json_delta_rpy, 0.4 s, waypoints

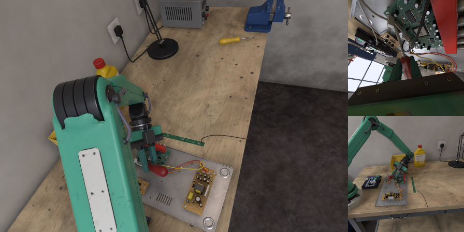R 286 156 64, -67 -36 -65, 73 -50 -47, 21. Camera 92 -101 658, 52 34 -78, 35 -92 -16

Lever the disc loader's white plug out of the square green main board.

{"arm": {"position": {"x": -4.6, "y": -4.8, "z": 3.6}, "rotation": {"roll": 0.1, "pitch": -2.7, "yaw": -1.2}, "grip": 0.00}}
